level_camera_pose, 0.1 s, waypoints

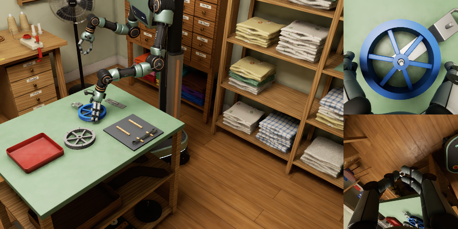R -584 949 2163, -34 93 -17, 92 36 15, 2, tips 0 -11 145, 12 9 147, -12 8 146. L -421 1066 1586, -36 93 -10, -30 -1 96, 126, tips 0 97 129, 12 -96 133, -12 -97 132. Base. Camera 1087, 2 56 83, 100 -4 0
R354737791466593483592536515002t500500500i500500500m500500500 L395767647464593490470499596126t500500500i500500500m500500500 B500500500

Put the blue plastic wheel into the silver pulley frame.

R354737791467593483592536514000t500505498i500497499m500495498 L395754647464593491471499596126
